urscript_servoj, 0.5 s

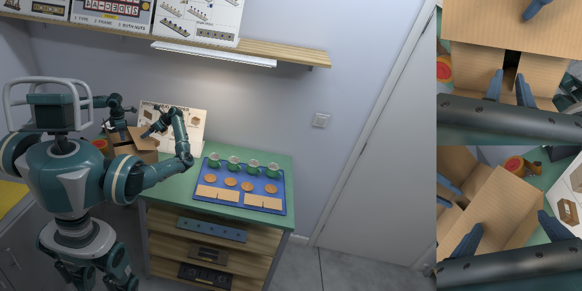R joints 68 22 -49 66 100 -88 -48, 557 -51 226, -12 72 -68, 98 -1 -18, 98. L joints 94 22 -82 97 93 -95 22, 448 36 248, 4 -5 -100, -79 -61 0, 24. Torso joints 508. Base. Camera -604 -640 1104, 80 13 -59, 23 -97 10
servoj([1.1806, 0.3918, -0.8542, 1.1563, 1.7392, -1.5294, -0.8403]) # right
rq_move(27) # right
servoj([1.6422, 0.3883, -1.4315, 1.6848, 1.6297, -1.6659, 0.3865]) # left
rq_move(200) # left
set_torso([0.508])
set_base([0.000, 0.000, 0.0000])

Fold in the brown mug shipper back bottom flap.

servoj([1.1522, 0.3947, -0.8651, 1.1623, 1.7150, -1.5015, -0.8642]) # right
rq_move(28) # right
servoj([1.7397, 0.6215, -1.2802, 1.8189, 1.7153, -1.6548, 0.3594]) # left
rq_move(209) # left
set_torso([0.506])
set_base([0.000, 0.000, 0.0001])
